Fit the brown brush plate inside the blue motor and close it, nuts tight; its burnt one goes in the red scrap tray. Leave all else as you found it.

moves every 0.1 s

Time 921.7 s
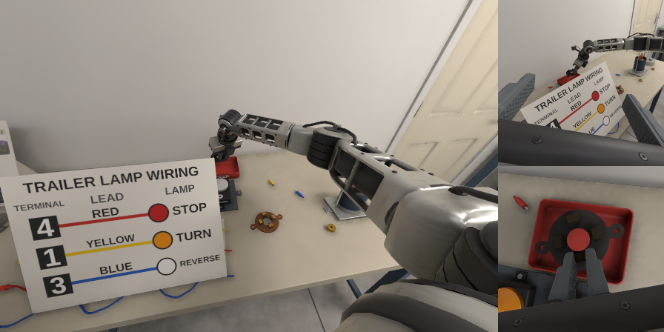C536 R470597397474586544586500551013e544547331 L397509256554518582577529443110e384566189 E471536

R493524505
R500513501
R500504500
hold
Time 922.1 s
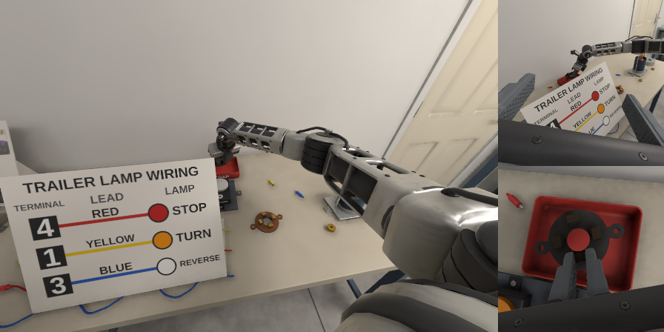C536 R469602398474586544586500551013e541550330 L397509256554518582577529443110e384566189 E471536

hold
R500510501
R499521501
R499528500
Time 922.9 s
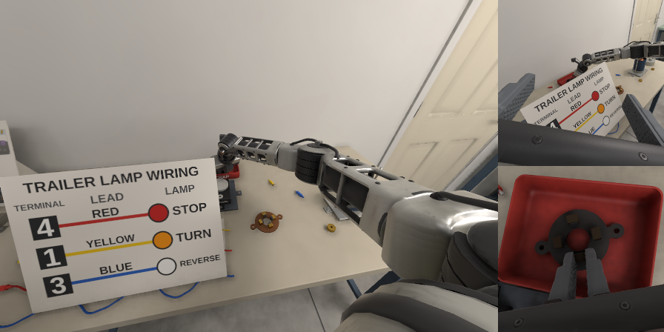C536 R469616398474586544586500551013e538556329 L397509256554518582577529443110e384566189 E471536

R500502500
R500500500
hold
R500500500500500500515
hold
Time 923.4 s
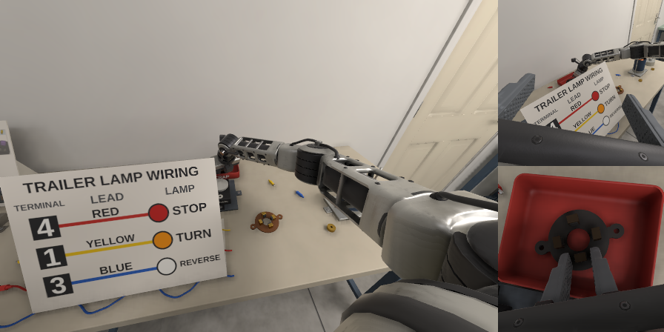C536 R469616398474586544586500551028e538556329 L397509256554518582577529443110e384566189 E471536

hold
hold
R500499500
R500490500
R500479500
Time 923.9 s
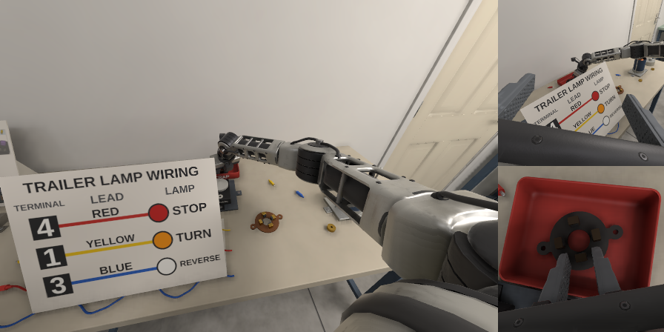C536 R469613398474586544586500551028e538555329 L397509256554518582577529443110e384566189 E471536

R501472499
R505471496
R518474486499501500500e531485505
R530478475499502500500
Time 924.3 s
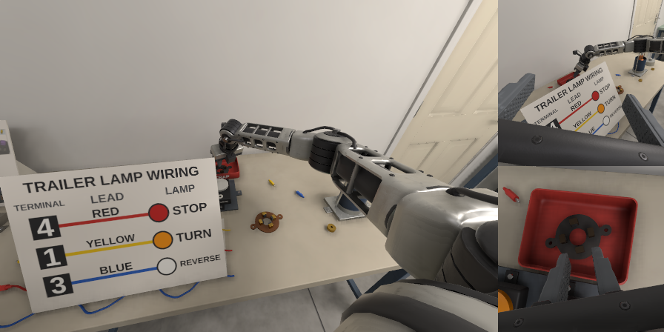C536 R474602394475586544587500550028e546550331 L397509256554518582577529443110e384566189 E471536

R537481469499503500500
R538482468499503499500
R538485466499503499500
R537488464499503499500
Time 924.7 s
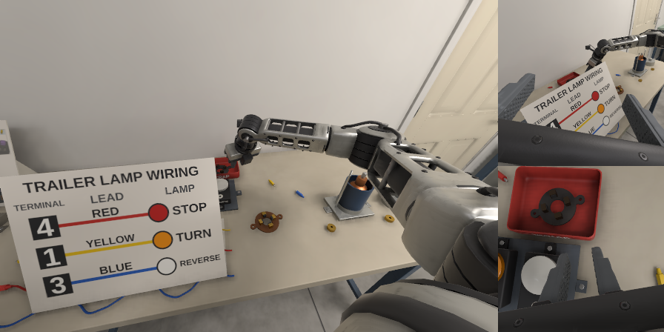C536 R490594380477586545589500546028e567546329 L397509256554518582577529443110e384566189 E471536

R536491461499503500500
R535494460498503500500
R534497460
R531498461499502499500
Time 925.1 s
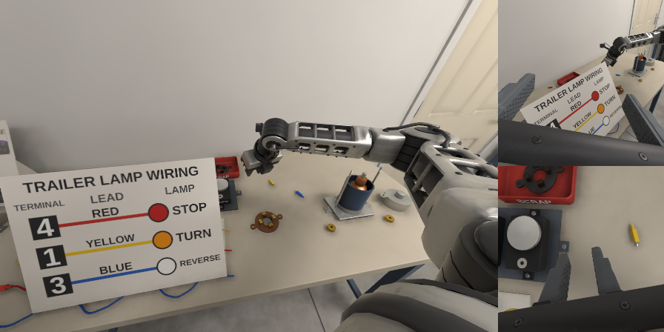C536 R504591363479587545590500543028e584543322 L397509256554518582577529443110e384566189 E471536

R524500468499502499500
R517500478499502499500
R509500489
hold
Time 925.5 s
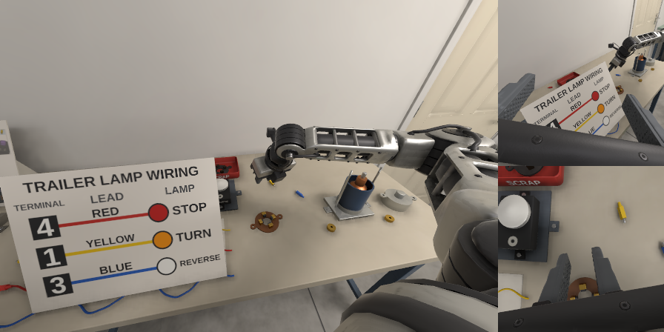C536 R511591355480587545591500541028e592542316 L397509256554518582577529443110e383566189 E471536

hold
hold
R499501500
L500500501 B500500498
R499500500 L501500502 B500500497
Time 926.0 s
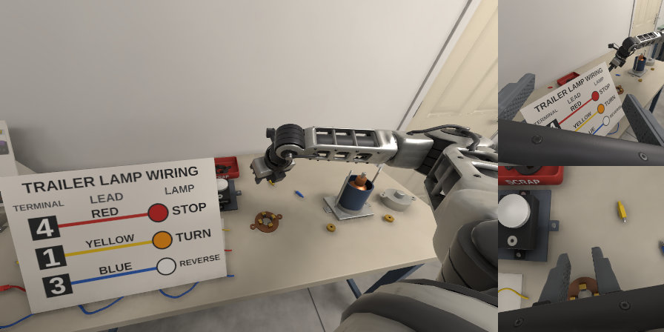C536 R511591355481587544591500541028e592542317 L397509257554518582577529443110e384566189 E471536

R498500500500499500500 L501500502500501500500 B500500495
R496500500 L501500502 B500500493
R496500500 L501500503 B500500492
R495500501500499500500 L501500503 B500500490
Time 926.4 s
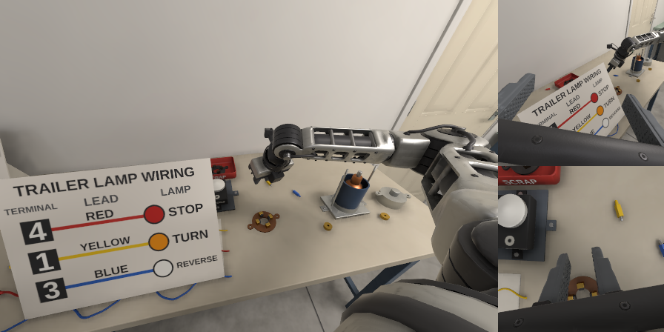C536 R510591355480587544591500541028e592542317 L398509259555518581576529442110e384565190 E471536

R493500501500498500500 L501500503500501500500 B500500489
R491500500500498500500e493498505 L501500503 B500500487
R489500500500498500500 B500500486
R488500500500497500500 L501500502500501500500 B500500484
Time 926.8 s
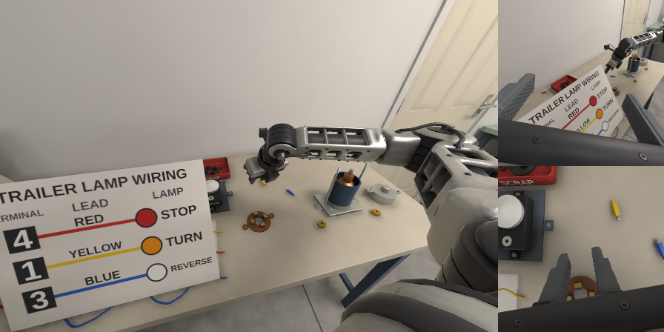C536 R506591356479587544590500544028e589542319 L399509260556518581575529441110e384565190 E471536

R487500500500497500500 L501500503 B500500483
R486500500500497500500 L501500503 B500500482
R485500499500497500500 B500500481
R484500499500497500500 L500500502 B500500480
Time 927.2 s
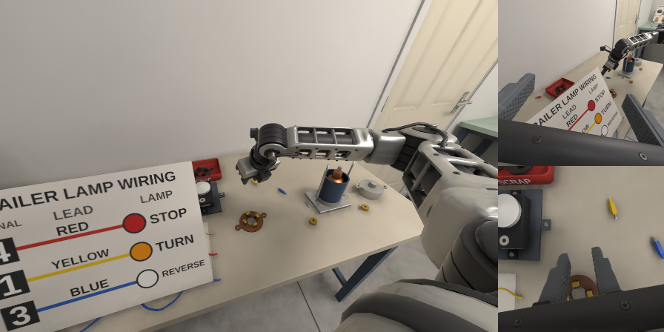C536 R497590354477588543588500548028e581541320 L396507259557518580575529440110e380563189 E471536

R483499499500496501500 L501500502500501500500 B500500479
R481500499500496501500 L501500502 B500500478
R481500499500496500500 B500500477
R480500498500496500500 L500500501 B500500477
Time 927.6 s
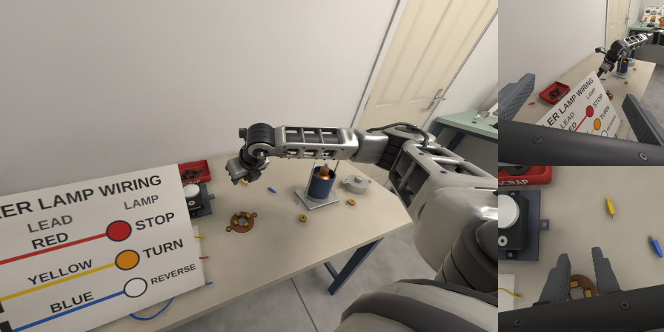C536 R491591355475587541585500553028e577545324 L398510262558518579574529439110e381565191 E471536

R479500498500496500500 L500500502 B500500476
R478500497500495500500 B500500476
R478500497500495500500 B500500475
R478499496500495500500 L500500500500501500500 B500500475
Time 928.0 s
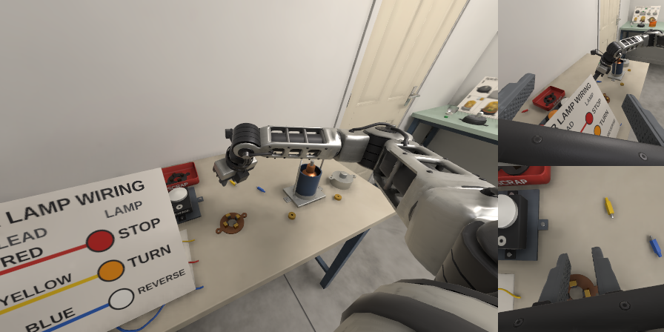C536 R482592354472588539581500558028e569546327 L398510263558518579574529439110e381565191 E471536

R478499496500495500500 B500500475
R478500495500495500500e482498505 B500500476
R478500495500495500500 B500500476
R478500495500495500500 B500500476
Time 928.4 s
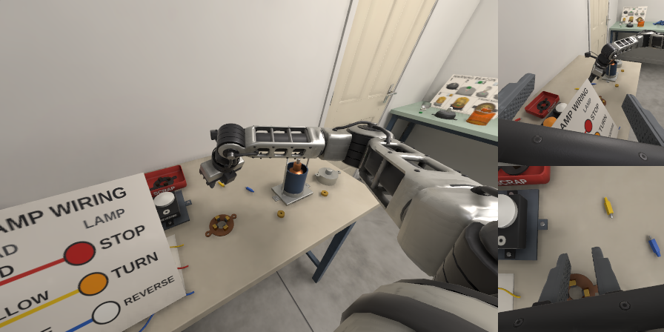C536 R475586348469588537577500564028e564540326 L401504259559518579573529438110e384559187 E471536

R478500495500496500500 B500500476
R479500494500496501500 B500500476
R479500493500495501500 B500500477
R479500493500495500500 L500500499500499500500 B500500478
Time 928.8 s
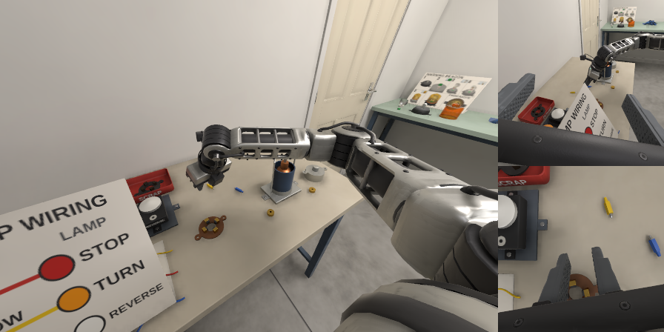C536 R465591349466588535572500569028e555546330 L400509262559518579574529439110e383564190 E471536

R479500493500495500500 B500500479
R481500493500496500500 L499500498 B500500480
R482500493500496500500 B500500481
R482500493500496500500 L499500498 B500500482
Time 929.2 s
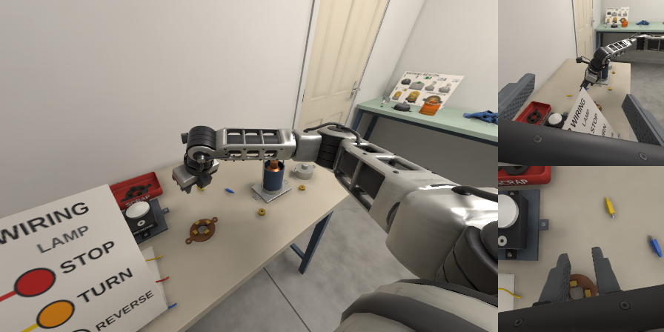C536 R453591348464588532566500575028e545547334 L398510262557518580575529440110e383565191 E471536

R483500493500496500500 L499500498500499500500 B500500483
R485500494500496500500 L499500498 B500500484
R486500494500497500500 L500500498 B500500486
R487500494500497500500 L499500498 B500500487
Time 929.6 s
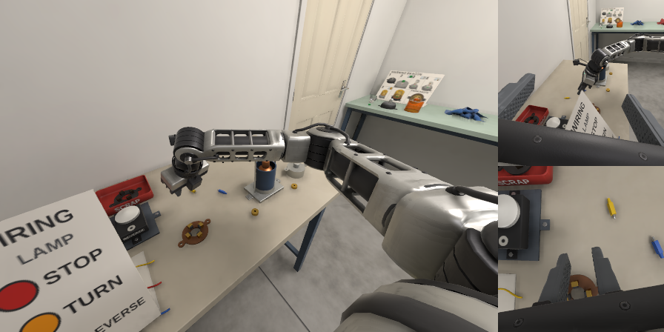C536 R446591345462588530562500579028e539547334 L397510261556518581576529441110e383565191 E471536

R487500494500497500500 L499500497500499500500 B500500489
R489500495500497501500 L499500497 B500500490
R491500495 L499500497 B500500492
R492500496500498500500 L499500498 B500500494
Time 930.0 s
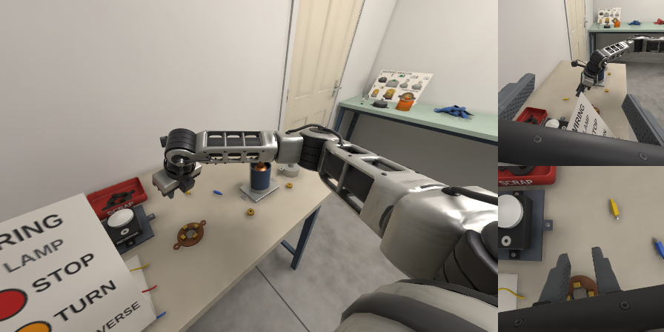C535 R444591340461587529560500580028e538546330 L399509258556518581576529441110e385564188 E471536

R492500496 L499500497500499500500 B500500495
R494500497500499500500 L499500497
R496500497500499500500 L500500497 B500500498
R497500498 L499500498500499500500
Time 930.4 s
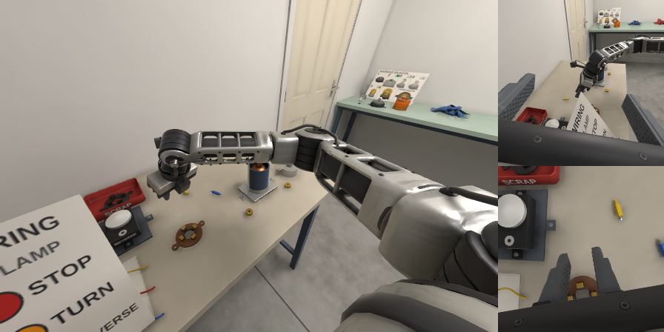C535 R442591339460588528558500582028e536546329 L398509256555518582577529442110e385565188 E471536

R498500499500499500500 L499500498
R498500499
L500500499
hold
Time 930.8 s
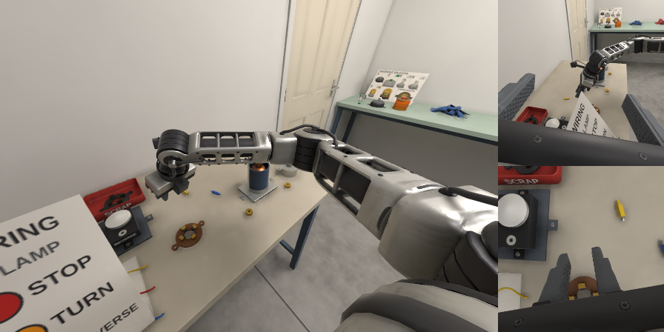C535 R441591338460588527557500582028e535546329 L398509256554518582577529443110e385565188 E471536

hold
R505504494
R511509487
R518515480500501500500
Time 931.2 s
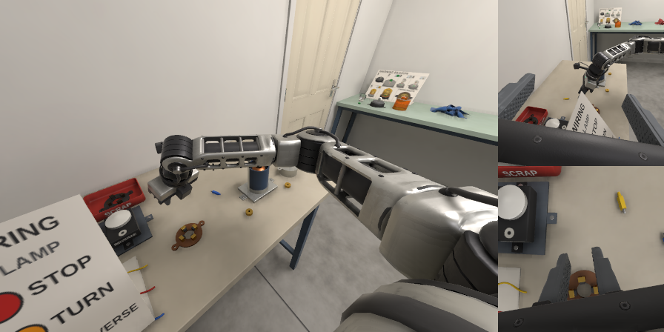C535 R444593335460587528557500582028e537548329 L398509256554518582577529443110e385565188 E471536

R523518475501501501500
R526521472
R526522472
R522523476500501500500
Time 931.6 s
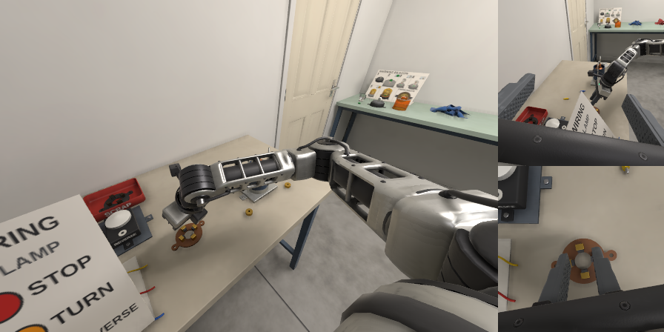C535 R455602323459587529558500581028e545553329 L398509256554518582577529443110e385565188 E471536

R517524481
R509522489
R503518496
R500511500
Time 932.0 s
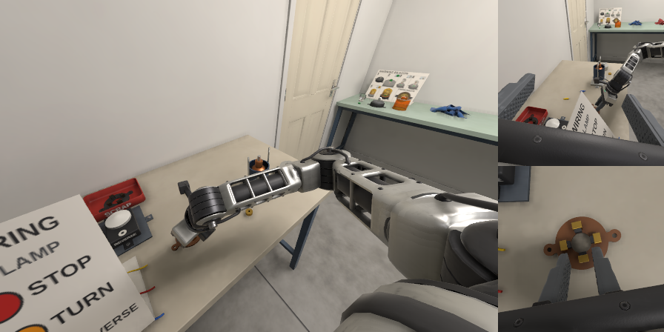C535 R458611319460587529559500581028e548558327 L398509256554518582577529443110e385565188 E471536

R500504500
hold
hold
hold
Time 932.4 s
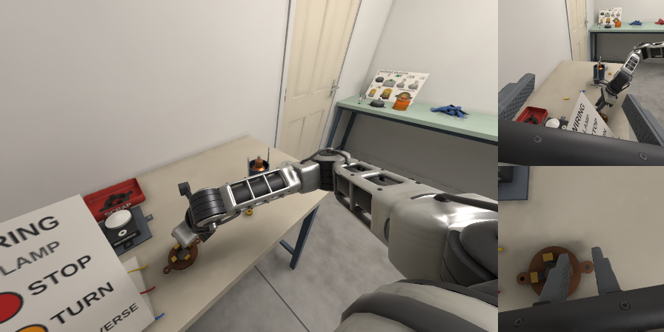C535 R458611319460587529559500581028e549559327 L398509256554518582577529443110e385565188 E471536

hold
hold
hold
R500497493
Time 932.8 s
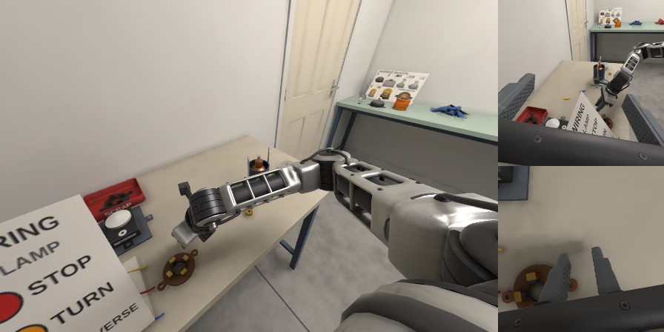C535 R459611319460587529559500581028e549559327 L398509256554518582577529443110e385565188 E471536

R501494483
R501494472e490500500
R501497465
R501500463
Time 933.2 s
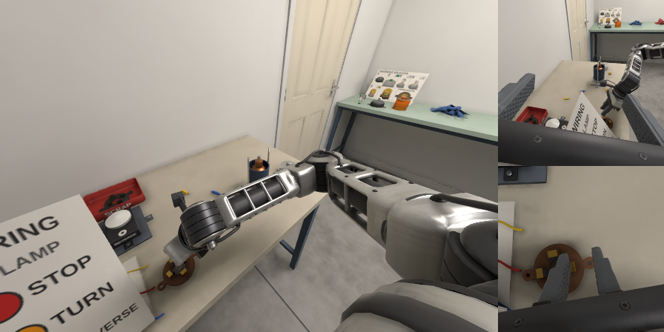C535 R459609306460587529559500581028e545560327 L398509256554518582577529443110e385565188 E471536

R501503464500500500500
R501505472
R501506481
R500504491
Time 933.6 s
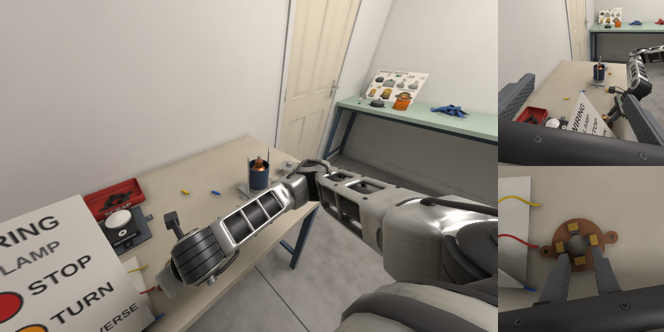C535 R459611296460587529559500581028e539564324 L398509256554518582577529443110e385565188 E471536

hold
R500500500
hold
R500501500
R500506500
R500511499
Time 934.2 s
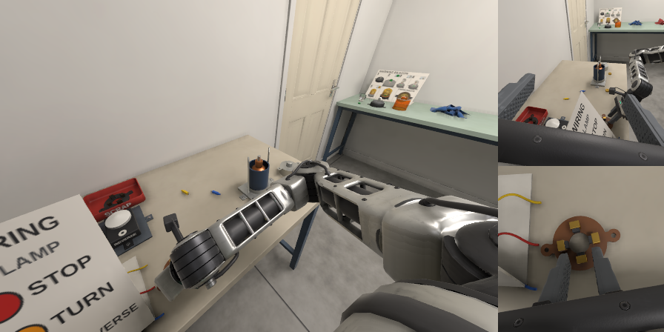C535 R459612295460587529559500581028e538565324 L398509256554518582577529443110e385565188 E471536

R501512499
R501511498
R500507499
R500503500
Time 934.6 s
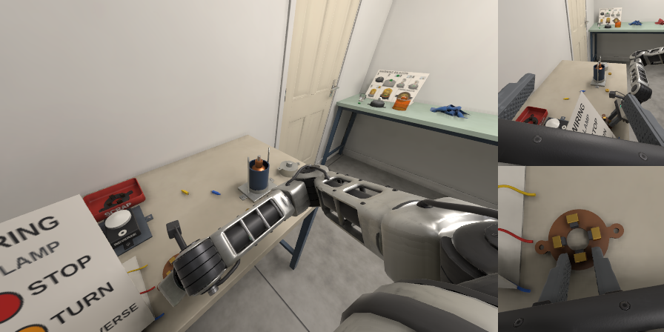C535 R460616295460587529559500581028e539567323 L398509256554518582577529443110e385565188 E471536

hold
hold
R500500500500500500472
hold
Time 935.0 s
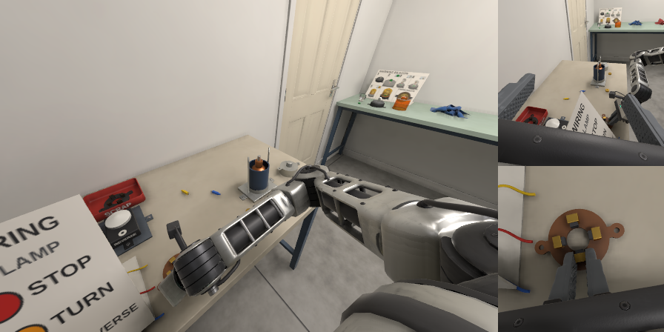C535 R460616295460587529559500581013e539567323 L398509256554518582577529443110e385565188 E471536

hold
hold
R500498500
R500489500
R501477502
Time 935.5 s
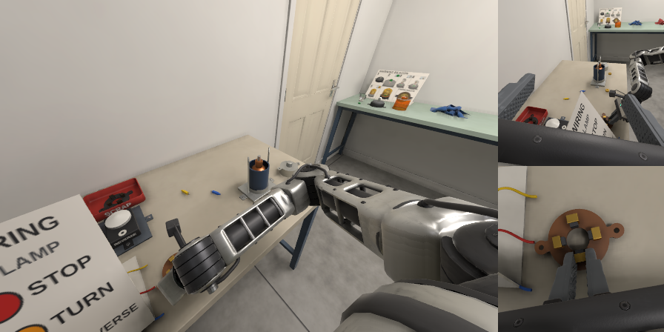C535 R460613295460587529559500581013e539567323 L398509256554518582577529443110e385565188 E471536

R506466508e504480509
R512460515500502500500e512474512
R517456521500503500500
R520455524500503500500
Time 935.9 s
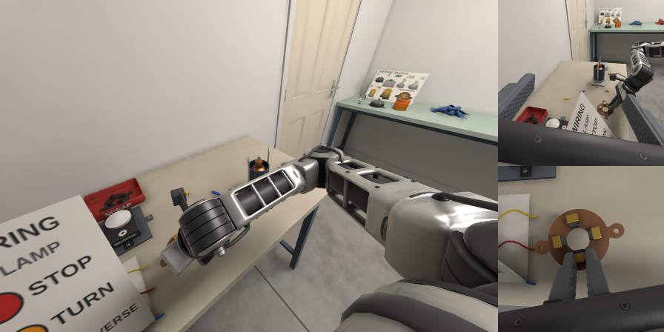C535 R465596302460587530561500579013e544557328 L398509256554518582577529443110e385565188 E471536

R522456526500503500500
R523458528501504500500
R525461530501504500500
R527463533500504500500
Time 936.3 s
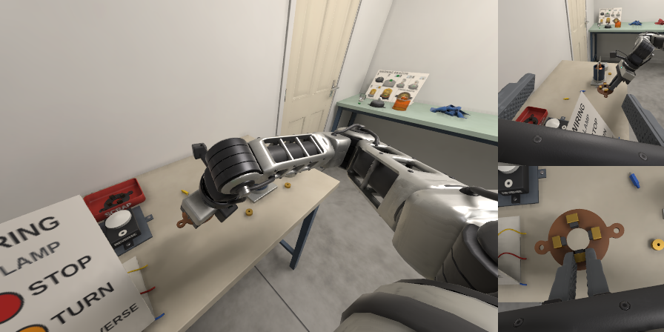C535 R476578314462587533565500576013e557546330 L398509256554518582577529443110e385565188 E471536

R528466534500503500500
R529469535500503500500
R530472537500504500500
R532474538500504500500
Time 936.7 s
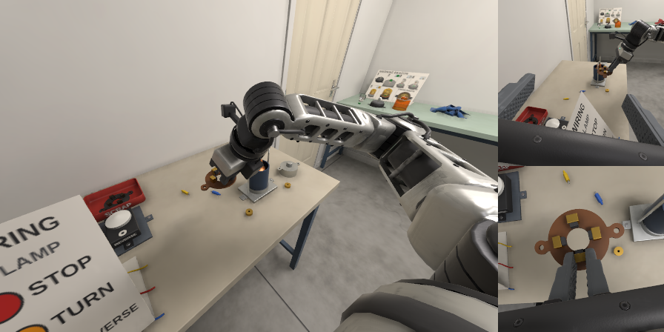C535 R488565330464587534569500573013e574539327 L398509256554518582577529443110e385565188 E471536

R533481540500504500500
R534487542501504500500
R535496542501504500500
R536502542500503500500
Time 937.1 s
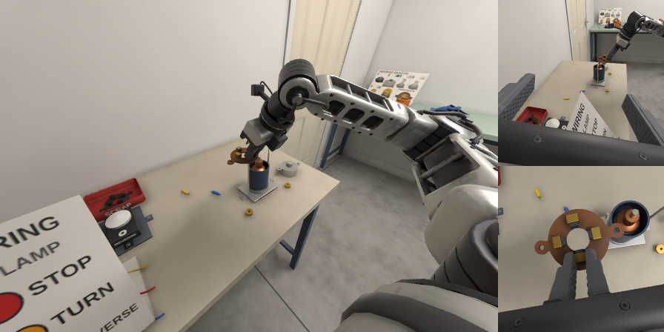C535 R503561348465587536573500569013e588537320 L398509256554518582577529443110e385565188 E471536

R535507542500503500500
R533509540501503500500
R527508531501503500500
R519505522
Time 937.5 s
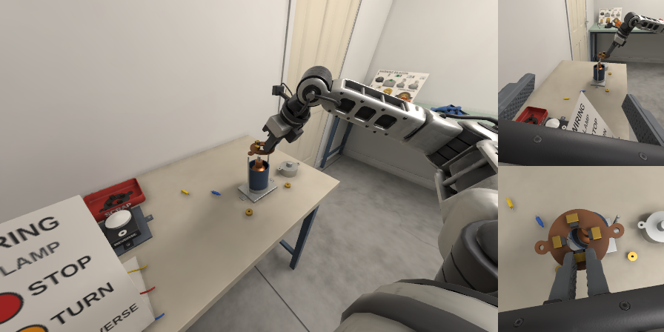C535 R516565363467587537575500566013e597537313 L398509256554518582577529443110e385565188 E471536

R509502511500501500500
hold
R500500500
hold
R499500501
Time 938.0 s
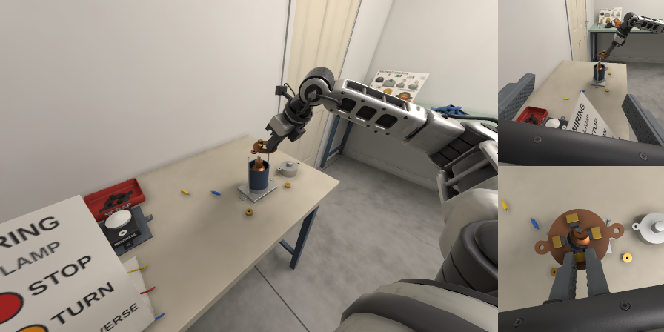C535 R518565365467587537575500566013e598537313 L398509256554518582577529443110e385565188 E471536

R496503504e497498503
R493507508
R491509510
R491510510500501500500
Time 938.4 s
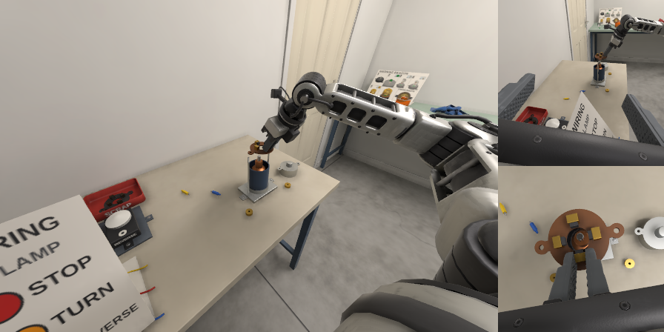C535 R515568368467587537576501566013e595538315 L398509256554518582577529443110e385565188 E471536

R494510507
R497509503
R499505500
hold
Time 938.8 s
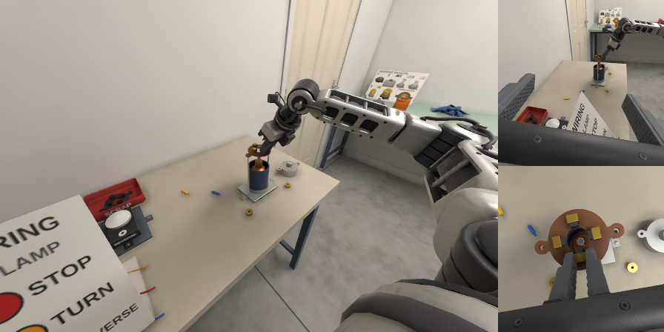C535 R513571369467587538576500565013e593539316 L398509256554518582577529443110e385565188 E471536

hold
R500502500
R500505500
R500506500501500500500
R500506500
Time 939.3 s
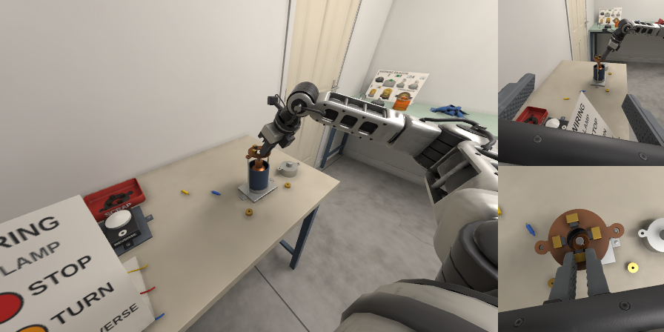C535 R513573369468587538576500565013e594539316 L398509256554518582577529443110e385565188 E471536

hold
hold
hold
R500503500
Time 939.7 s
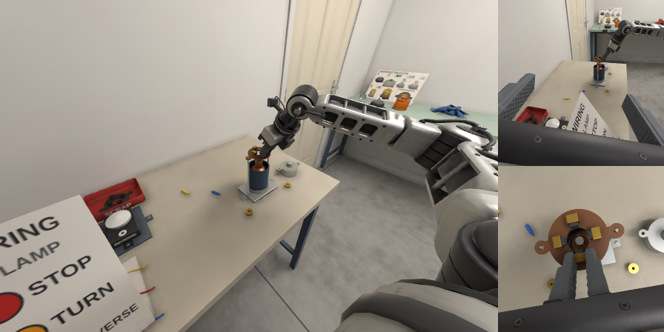C535 R513574369467586538576500565013e594540315 L398509256554518582577529443110e385565188 E471536

R500506500499500500500
R500508500
R500507500
R500506500
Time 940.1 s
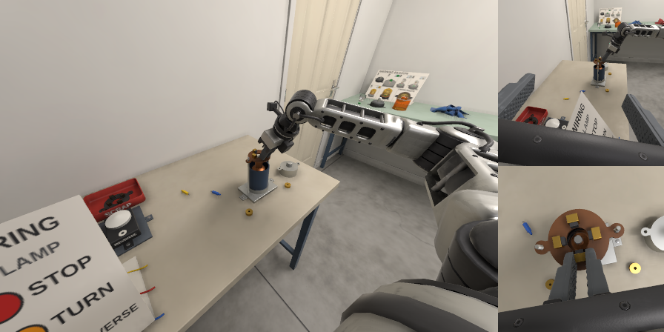C535 R513577369468587537576500565013e594540315 L398509256554518582577529443110e385565188 E471536

R500505500
R500504500
hold
hold
hold
